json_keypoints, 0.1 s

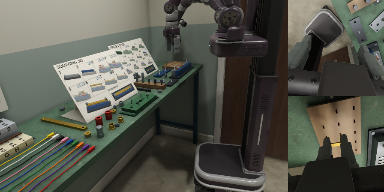R 429 -481 947, -2 1 -100, -97 25 2, 21. L 352 129 1062, -1 0 -100, 59 -81 0, 94. Base. Camera 168 1292 1263, 29 -88 -37, -96 -28 -8
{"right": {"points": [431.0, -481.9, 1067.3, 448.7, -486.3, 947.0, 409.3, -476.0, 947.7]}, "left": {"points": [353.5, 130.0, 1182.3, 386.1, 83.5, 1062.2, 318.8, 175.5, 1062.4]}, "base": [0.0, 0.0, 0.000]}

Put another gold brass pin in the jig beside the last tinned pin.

{"right": {"points": [402.4, -442.3, 1085.3, 414.5, -445.0, 965.0, 385.7, -437.5, 965.7]}, "left": {"points": [353.4, 130.1, 1182.3, 386.2, 83.4, 1062.3, 318.8, 175.4, 1062.3]}}
